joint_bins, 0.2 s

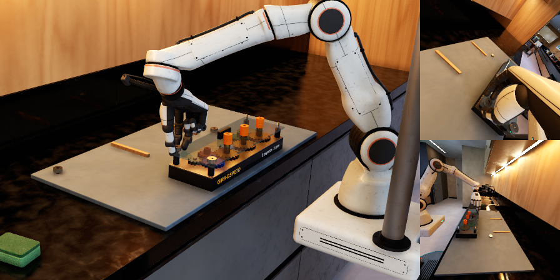R joints -35 21 93 -64 101 92, 558 190 112, -1 0 -100, 17 -99 0, 30, tips 21 41 177, 34 91 178, 8 92 177, -14 59 91, -30 55 84. Torso joints 526. Base. Camera -362 1471 736, 50 -79 -36, -83 -55 5

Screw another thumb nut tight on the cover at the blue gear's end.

127 100 166 132 62 102 55 128 128 128 128 128 128 128 128 128 128 128 129 128 128 128 128 128 128 128
